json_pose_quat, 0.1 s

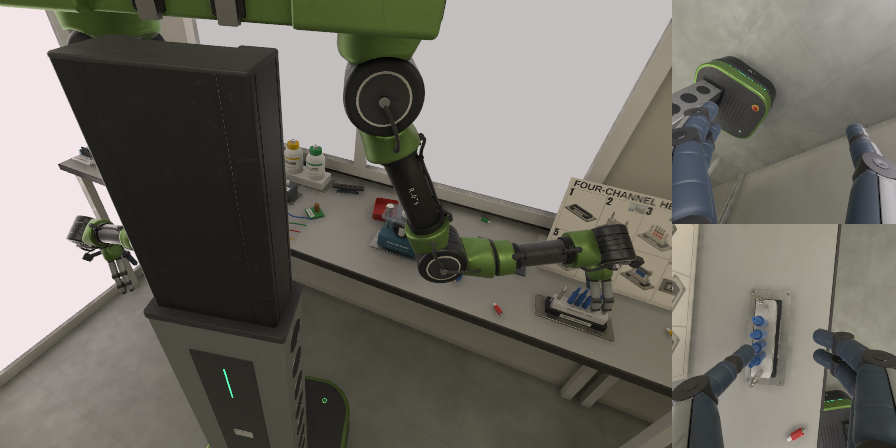R 218 -808 984, -3 -37 -93, -100 9 0, 60, tips 0 -39 146, 12 38 146, -12 38 147. L 195 548 764, -4 -24 -97, 87 47 -15, 126, tips 0 75 145, 12 -74 147, -12 -74 147. Base. Camera -487 -251 1663, 77 13 -63, 19 -98 4
{"right": {"position": [0.218, -0.808, 0.984], "rotation": [0.139, 0.663, -0.724, 0.127], "gripper": 0.060, "thumb": [0.000, -0.039, 0.146], "index": [0.012, 0.038, 0.146], "middle": [-0.012, 0.038, 0.147]}, "left": {"position": [0.195, 0.548, 0.764], "rotation": [0.045, 0.500, 0.857, -0.114], "gripper": 0.126, "thumb": [0.000, 0.075, 0.145], "index": [0.012, -0.074, 0.147], "middle": [-0.012, -0.074, 0.147]}, "base": [0.000, 0.000, 0.000]}

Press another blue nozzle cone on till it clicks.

{"right": {"position": [0.217, -0.809, 0.971], "rotation": [0.139, 0.663, -0.724, 0.126], "gripper": 0.061}}
